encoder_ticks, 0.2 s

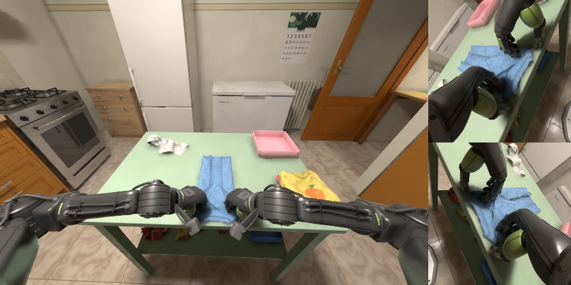R joints 63 44 -78 136 41 -77 55, 365 -63 820, 1 0 -100, 82 57 1, 34, tips 15 22 124, 21 71 125, 4 72 125, -12 72 122, -28 74 110. L joints 65 45 -79 135 43 -74 54, 371 69 818, 0 0 -100, -82 58 0, 34, tips 15 -22 124, 21 -71 125, 4 -72 125, -12 -71 121, -28 -74 109. Torso joints 324. Base. Camera 109 2 1309, 81 2 -58, 2 -100 0
2762,2548,1166,3595,2514,1177,2673,34,15,22,124,21,71,125,4,72,125,-12,72,122,-28,74,110,2782,2565,1150,3580,2535,1209,2657,34,15,-22,124,21,-71,125,4,-72,125,-12,-71,121,-28,-74,109,324,0,0,2048

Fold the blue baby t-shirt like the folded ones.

2755,2547,1162,3591,2505,1182,2671,34,15,22,124,21,71,126,4,72,125,-13,71,122,-28,74,109,2777,2565,1147,3578,2529,1213,2657,35,15,-22,124,21,-71,125,5,-72,125,-12,-71,121,-27,-73,109,324,0,0,2048
